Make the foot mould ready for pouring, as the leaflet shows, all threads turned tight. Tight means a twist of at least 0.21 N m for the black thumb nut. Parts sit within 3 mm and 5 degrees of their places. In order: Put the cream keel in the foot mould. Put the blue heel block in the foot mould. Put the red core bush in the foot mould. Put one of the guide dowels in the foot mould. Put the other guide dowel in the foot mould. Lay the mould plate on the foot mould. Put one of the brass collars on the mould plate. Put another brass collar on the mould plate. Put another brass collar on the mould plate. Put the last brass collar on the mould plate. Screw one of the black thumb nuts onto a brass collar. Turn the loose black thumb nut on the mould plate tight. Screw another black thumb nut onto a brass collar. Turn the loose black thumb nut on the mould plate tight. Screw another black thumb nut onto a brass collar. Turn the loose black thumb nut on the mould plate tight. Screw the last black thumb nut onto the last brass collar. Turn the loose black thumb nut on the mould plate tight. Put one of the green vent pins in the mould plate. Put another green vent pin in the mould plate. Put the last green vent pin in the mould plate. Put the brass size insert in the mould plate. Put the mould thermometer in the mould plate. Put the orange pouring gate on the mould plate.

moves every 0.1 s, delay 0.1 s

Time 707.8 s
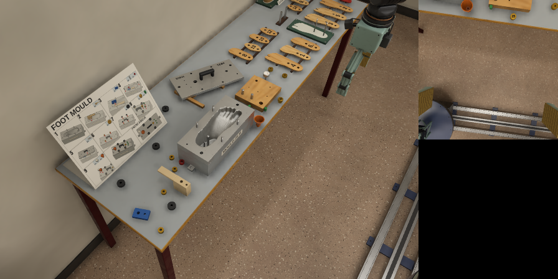C551 R630715486500600500560500580176e647552399

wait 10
B500500501
hold
hold
hold
hold
hold
hold
R489500497500500500460
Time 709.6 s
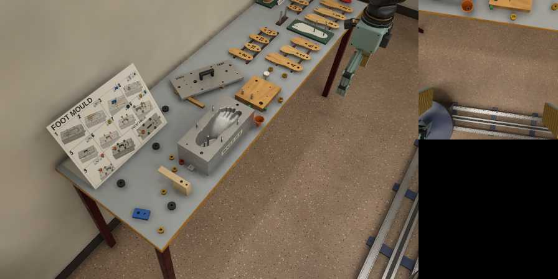C551 R629715486500600500560500580176e647552399

R477500493500500500460
R463504488500500500460
R456508486
R449511485500499500460
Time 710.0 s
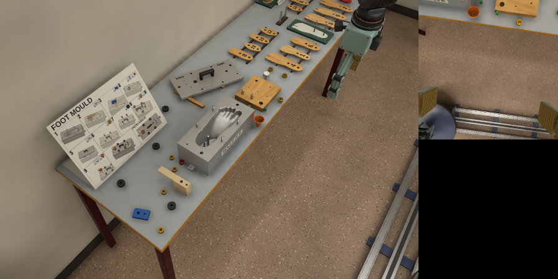C551 R619715483500600500560500580159e642552398

R447512484500499501460
R447513483500499501460
R448514484500500501460
R447515484500500501460
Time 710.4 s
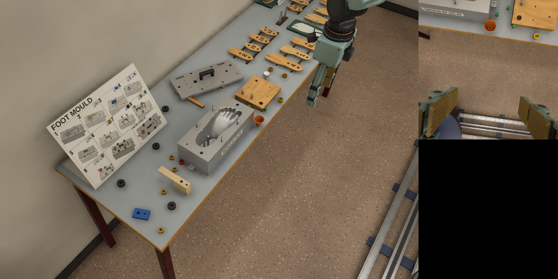C551 R597721476501600500560499580101e630554397

R447515484499500502460
R447515483499499502461
R448514484
R447515484
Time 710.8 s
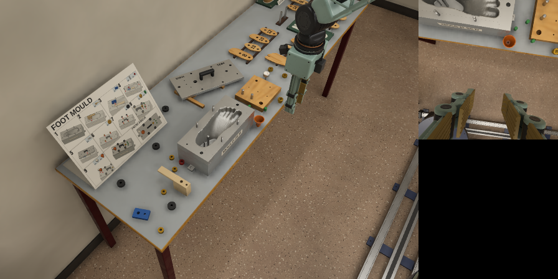C551 R576727469502600500559499581044e617558397

R447516484
R447516484
R448515484
R448515484
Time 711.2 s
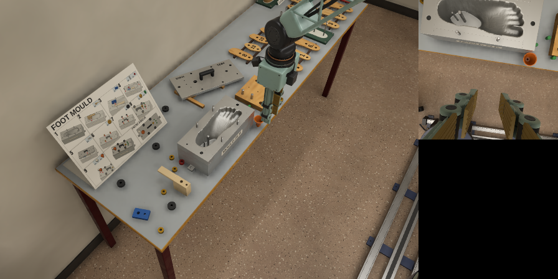C551 R554733463502600500559499581041e603564396

R448516484
R447516485
R447516485
R448516484500499502500
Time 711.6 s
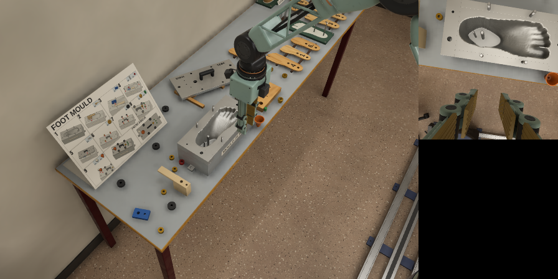C551 R533740456502600500559499581041e589571394

R448516484
R447517485
R448517485
R448518484
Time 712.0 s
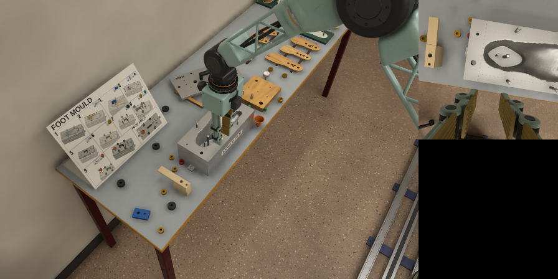C551 R512746449502600500559499581041e575579392

R448518484
R448519484
R449519485
R449520485501499502500
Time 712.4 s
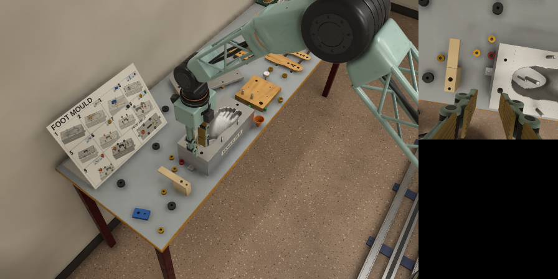C551 R491754442502600499559499581041e561590388

R450521485
R453521487
R459521488
R470520492
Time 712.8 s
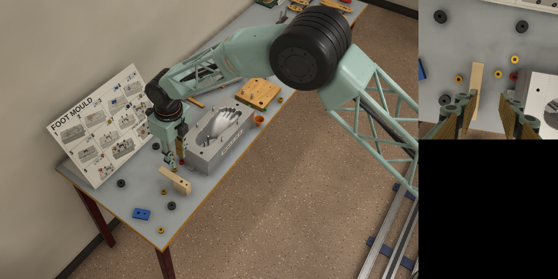C551 R471762436502600500558499582041e548603385

R481517495
R492510499
hold
hold
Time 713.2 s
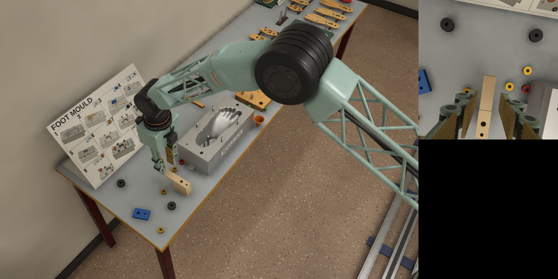C551 R464768434502600500558499582041e542612384

R500499501
R500502501
R498508501
R496515502
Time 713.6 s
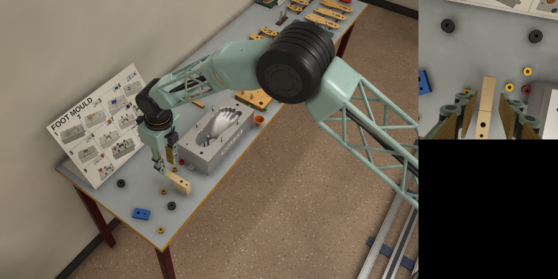C551 R464768434500600500558499582041e543611384

R495519503
R495518503
R497513502
R499507501
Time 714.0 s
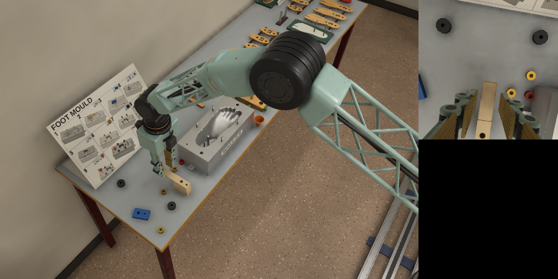C551 R462775435501600500558500582041e540617385

R500504500
R500505500
R500506500
R500504500
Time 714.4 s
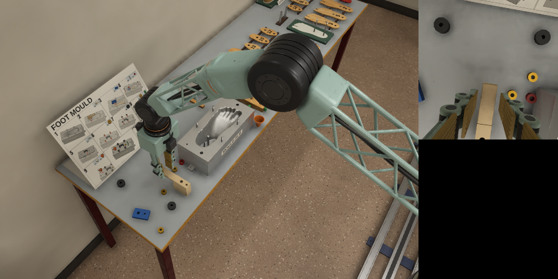C551 R462778435500600500558500582041e539619386

R500502500
R500502500
hold
R500501500
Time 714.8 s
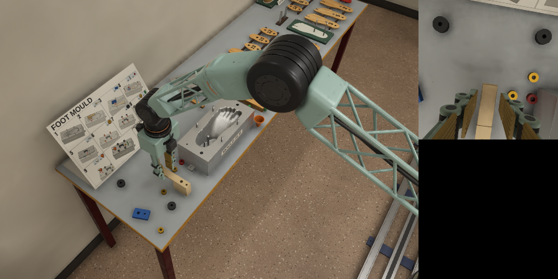C551 R462778435500600500558500582041e539620386

hold
hold
R500499500500501500476
hold
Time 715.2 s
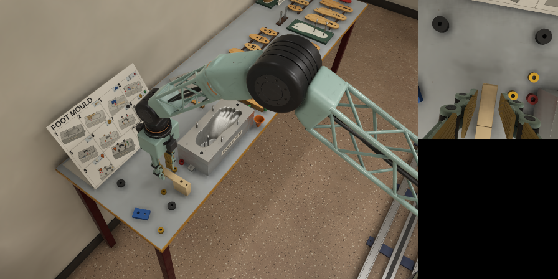C551 R462779435500600500558500582041e539620386

R500500500
hold
R500499500
R500488500500504500500
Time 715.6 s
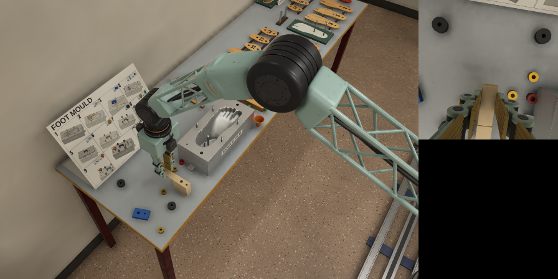C551 R462778435500600500559500581026e539620386

R501476501500509500500
R504464504500515500500
R507462507499518500500
R511462510499520500500
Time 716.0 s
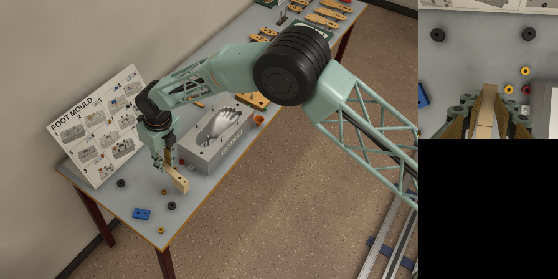C551 R463768436499600501570500571026e542614385

R514465513499520499500
R518469517499520499500
R520473520499520499500
R524478523500520499500
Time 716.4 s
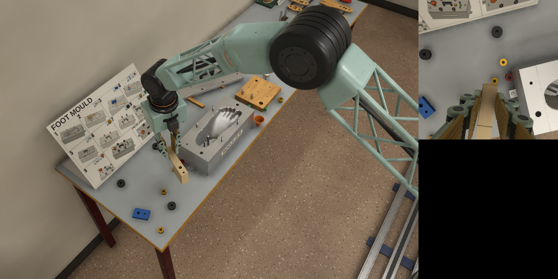C551 R469755442499600500588501548026e549604386

R526482524500520499500
R527486525500520499500
R528489527500520499500
R528492527500520499500
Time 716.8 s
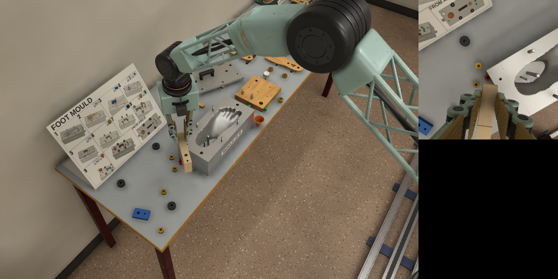C551 R479748452499600500598501521026e556598391

R529495527500520499500
R529497527500520499500
R529498528500520499500
R529498528500521500500
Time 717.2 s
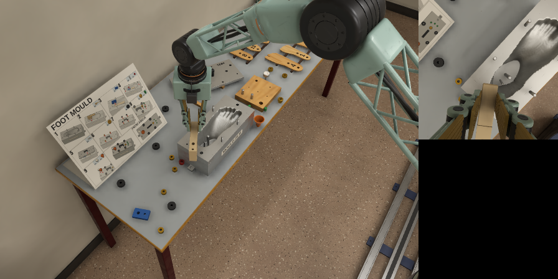C551 R491746463500600500600500492026e563596397

R529499528500520500500
R530500528500520499500
R529502527500520499500
R529505527500520499500
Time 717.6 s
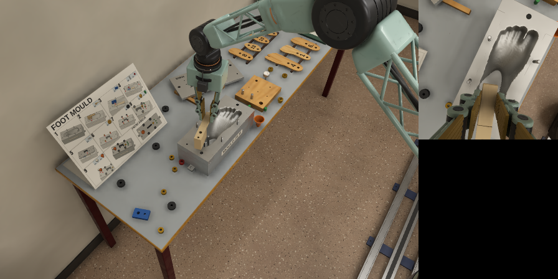C551 R503746475500600500593500464026e570595404

R527508526501519500500
R521512521501515500500
R514514513500511499500
R507510506
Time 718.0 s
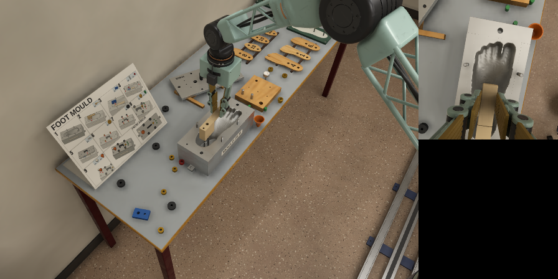C551 R513749484499600500581500442026e576597410

hold
R500499499501500500500
R499499499
hold
